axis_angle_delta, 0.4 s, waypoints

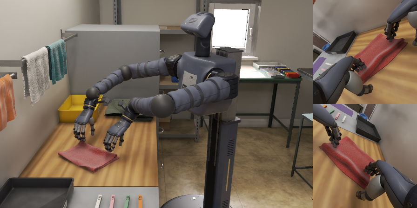R 594 -184 54, -5 7 -100, 76 65 1, 64, tips 15 8 125, 21 86 125, 4 88 125, -12 87 122, -27 88 109. L 501 -29 54, 4 -8 -100, -96 -27 -1, 57, tips 15 -14 125, 21 -85 126, 4 -87 125, -12 -87 122, -27 -88 109. Base. Camera 883 1256 731, -40 -85 -33, -91 42 1

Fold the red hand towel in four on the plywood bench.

right position: 2.0 0.7 0.1; rotation: -0.11 -0.47 -0.88 3.4; gripper: 5.3; thumb: 0.0 0.4 0.0; index: 0.0 -0.7 0.0; middle: 0.0 -0.8 0.0; ring: 0.0 -0.7 0.0; little: 0.0 -0.7 0.0
left position: 1.6 1.9 0.2; rotation: 0.84 -0.22 0.50 1.6; gripper: 5.2; thumb: 0.0 0.0 0.0; index: 0.0 0.4 0.0; middle: 0.0 0.6 0.0; ring: 0.0 0.7 0.0; little: 0.0 0.6 0.0
base: 0.0 0.0 0.0
